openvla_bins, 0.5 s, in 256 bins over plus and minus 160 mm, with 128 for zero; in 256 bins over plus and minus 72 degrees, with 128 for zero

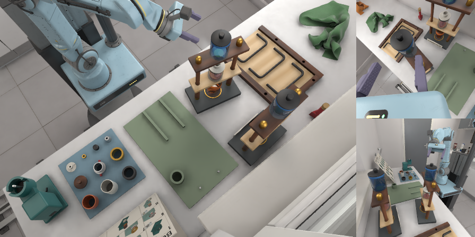R 48 -236 761, 86 26 45, -10 93 -35, 72. Base. Camera 1055, -5 -35 -93

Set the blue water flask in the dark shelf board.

121 125 121 128 128 128 255 128 128 128
